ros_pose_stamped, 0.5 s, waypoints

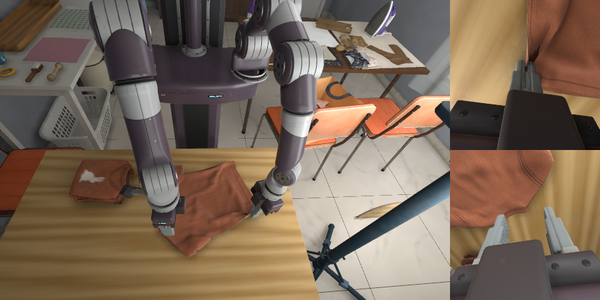R 505 -65 906, -1 -1 -100, 100 -5 -1, 54. L 448 197 802, 10 -24 -97, -93 -36 0, 2. Base. Camera 759 20 1528, -62 11 -78, 7 99 8
right_pose: {position: {x: 0.5055, y: -0.0648, z: 0.9060}, orientation: {x: -0.724, y: -0.689, z: 0.005, w: 0.000}}
right_gripper: {position: 0.0536}
left_pose: {position: {x: 0.4483, y: 0.1966, z: 0.8017}, orientation: {x: 0.816, y: -0.562, z: 0.109, w: 0.073}}
left_gripper: {position: 0.0025}
base: {forward: 0.0000, left: 0.0000, turn_left: 0.000}

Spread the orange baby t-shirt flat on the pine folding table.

right_pose: {position: {x: 0.5535, y: -0.0128, z: 0.8434}, orientation: {x: -0.604, y: -0.797, z: 0.000, w: -0.002}}
right_gripper: {position: 0.0497}
left_pose: {position: {x: 0.4482, y: 0.1968, z: 0.8015}, orientation: {x: 0.816, y: -0.563, z: 0.109, w: 0.075}}
left_gripper: {position: 0.0005}
base: {forward: -0.0001, left: 0.0000, turn_left: 0.000}
